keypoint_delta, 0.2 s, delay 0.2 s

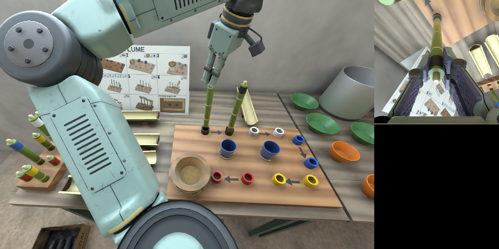R 75 241 405, -18 97 14, -61 0 -80, 20. Base. Head -8 48. Camera 518, 0 74 67, 100 0 0

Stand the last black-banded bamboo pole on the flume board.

R499523500490500484514500515 B500500500
